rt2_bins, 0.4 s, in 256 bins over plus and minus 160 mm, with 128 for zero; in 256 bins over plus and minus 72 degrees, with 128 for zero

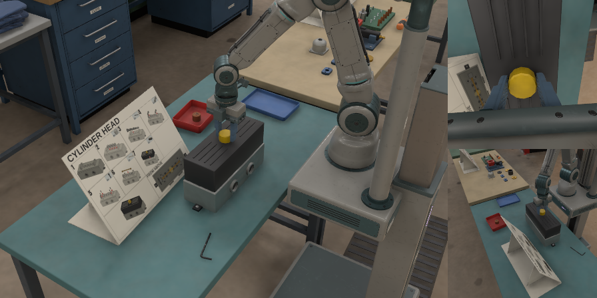R 410 194 183, 0 0 -100, -100 1 0, 41. Camera -289 1296 1144, 43 -66 -61, -84 -54 0

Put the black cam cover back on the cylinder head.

0 128 128 122 128 128 128 182
